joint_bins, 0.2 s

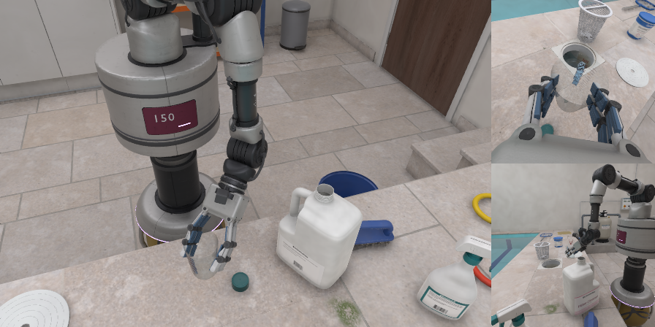R joints -20 71 105 -110 48 -5, 546 -6 200, 51 -56 -65, -74 -68 0, 67. Torso joints 77. Camera 1025 -65 898, -71 23 -66, 31 95 0

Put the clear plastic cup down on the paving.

146 153 114 94 136 141 134 128
